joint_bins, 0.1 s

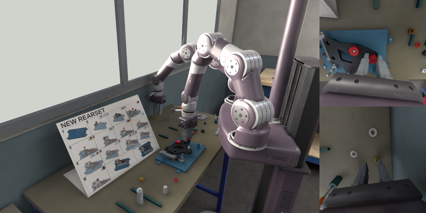R joints 17 51 20 69 0 41 92, 527 -334 51, 0 0 -100, 94 -34 0, 29. L joints -46 25 35 102 1 17 -167, 295 -54 59, 0 0 -100, -53 -85 0, 25. Torso joints 734. Base. Camera 204 871 623, 23 -89 -39, -97 -25 0

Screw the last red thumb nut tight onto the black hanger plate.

128 128 128 128 128 128 128 78 128 128 128 128 128 128 128 107 128 128 128 128
